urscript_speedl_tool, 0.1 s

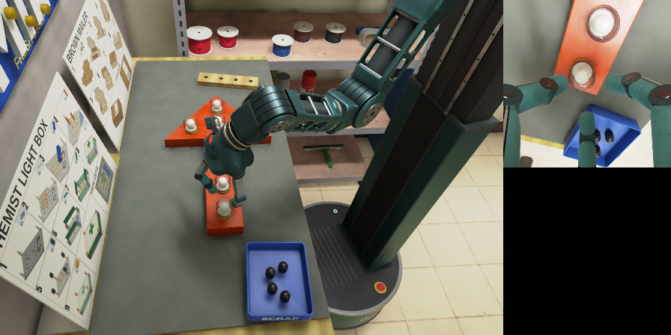R -15 625 475, 0 100 0, 100 0 -5, 46, tips 0 -31 153, 27 15 152, -27 16 152. Base. Camera 751, 4 76 65, 100 -6 0

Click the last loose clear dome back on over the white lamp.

speedl(in_tool([0.043, 0.071, -0.120, 0.00, 0.00, 0.00]), a=5)
rq_move(145)
set_thumb([0.000, -0.054, 0.000])
set_index([0.052, 0.031, 0.000])
set_middle([-0.043, 0.022, 0.001])
set_base([0.000, 0.000, 0.00])
